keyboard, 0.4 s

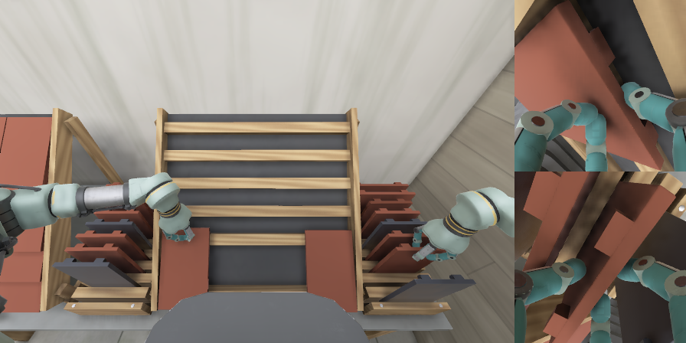R 520 579 257, 0 100 0, 0 0 -100, 29, tips 0 -22 147, 20 12 147, -19 12 147. L -252 585 322, -1 100 4, 1 -4 100, 17, tips 0 28 150, 2 -10 144, -7 -9 143. Base. Head 0 42. Camera 1542, 0 67 74, 100 0 0

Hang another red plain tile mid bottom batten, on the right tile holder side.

R> x25 thumb 0 8 0 index -7 -4 0 middle 7 -4 0 L> d1 f4 z9 thumb 0 35 16 index 43 -31 28 middle -39 -25 25
